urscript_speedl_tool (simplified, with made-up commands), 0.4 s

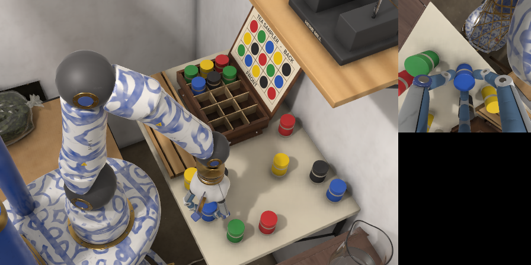R 33 1134 578, 0 100 0, -64 0 76, 38, tips 0 -27 146, 23 13 147, -24 13 147. Base. Camera 2054, 1 82 57, 100 -1 0

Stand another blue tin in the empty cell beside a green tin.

speedl(in_tool([-0.004, 0.001, -0.062, 0.00, 0.00, 0.00]), a=5)
rq_move(219)
set_thumb([0.000, 0.036, -0.014])
set_index([-0.035, -0.020, -0.020])
set_middle([0.044, -0.025, -0.020])
set_base([0.000, 0.000, 0.000])
